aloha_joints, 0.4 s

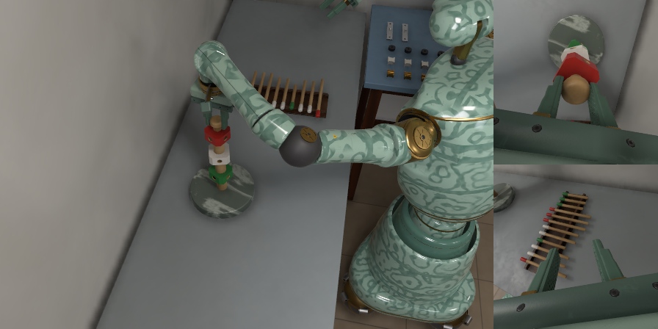R joints 110 52 -86 88 -78 60 -48, 653 -178 265, 37 69 -62, 88 -48 0, 46. L joints 144 62 -113 71 -128 137 66, 530 492 314, 0 0 -100, 94 34 0, 34. Torso joints 194. Base. Camera -136 1103 1232, 43 -47 -77, -74 -67 -1
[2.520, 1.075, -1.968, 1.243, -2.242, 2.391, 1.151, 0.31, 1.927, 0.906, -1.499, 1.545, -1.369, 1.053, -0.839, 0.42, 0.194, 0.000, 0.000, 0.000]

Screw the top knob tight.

[2.587, 1.066, -2.074, 1.257, -2.154, 2.319, 0.307, 0.27, 1.928, 0.906, -1.500, 1.545, -1.370, 1.053, -0.837, 0.42, 0.194, 0.000, 0.000, 0.000]
